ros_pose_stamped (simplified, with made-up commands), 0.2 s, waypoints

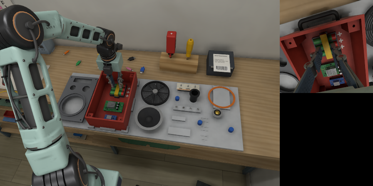R 516 21 81, -1 0 -100, -2 -100 0, 26. Base. Camera -47 -259 862, 55 17 -82, 17 -98 -9
pose: {position: {x: 0.5159, y: 0.0208, z: 0.0808}, orientation: {x: -1.000, y: 0.009, z: 0.003, w: 0.002}}
gripper: {position: 0.0260}
base: {forward: 0.0000, left: 0.0000, turn_left: 0.000}

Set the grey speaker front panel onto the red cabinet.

pose: {position: {x: 0.5141, y: 0.0296, z: 0.1222}, orientation: {x: -0.999, y: 0.044, z: 0.002, w: 0.003}}
base: {forward: 0.0000, left: 0.0001, turn_left: 0.000}
